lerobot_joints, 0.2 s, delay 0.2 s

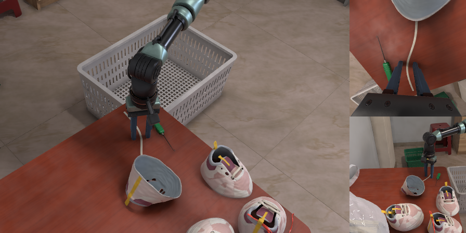R joints 10 9 -75 80 9 -82 140, 254 280 12, 0 0 -100, 97 24 0, 28. Torso joints 590. Camera 265 1005 903, -9 -66 -74, -99 2 10
{"j1.pos": 9.8, "j2.pos": 9.3, "j3.pos": -75.0, "j4.pos": 79.5, "j5.pos": 8.9, "j6.pos": -82.0, "j7.pos": 140.1, "grip.pos": 35, "t1.pos": 589.7}

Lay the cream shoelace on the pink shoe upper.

{"j1.pos": 9.7, "j2.pos": 9.2, "j3.pos": -74.9, "j4.pos": 79.4, "j5.pos": 8.9, "j6.pos": -81.9, "j7.pos": 140.6, "grip.pos": 0, "t1.pos": 589.5}
